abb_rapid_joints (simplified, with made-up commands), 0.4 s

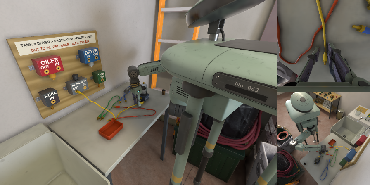R joints 63 105 -88 126 102 -90 162, 603 -17 23, -2 -12 -99, 99 -16 0, 26. Torso joints 608. Base. Camera -76 476 577, 70 -52 -49, -60 -80 -1
MoveAbsJ [62.6,105.5,-87.7,126.2,102.0,-89.6,162.4], v10, fine, tool0;
g_MoveTo 25.9;
Set_torso [608.4];
Set_base [0.0,0.0,0.0];

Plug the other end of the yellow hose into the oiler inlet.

MoveAbsJ [64.9,105.2,-87.8,126.5,101.4,-90.0,160.5], v50, fine, tool0;
